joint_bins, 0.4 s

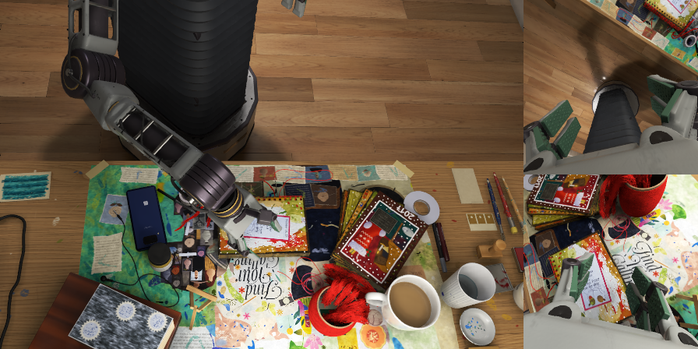R joints 41 40 -12 71 57 -84 -2, 729 -471 86, 42 25 -87, 6 -97 -25, 66. L joints 114 10 -90 83 -67 96 -105, 500 -90 344, 0 0 -100, 0 -100 0, 112. Torso joints 251. Camera 890 -808 1028, -24 42 -88, 75 66 11

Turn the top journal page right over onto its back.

160 109 114 84 117 138 116 149 128 128 128 128 128 128 128 255 128
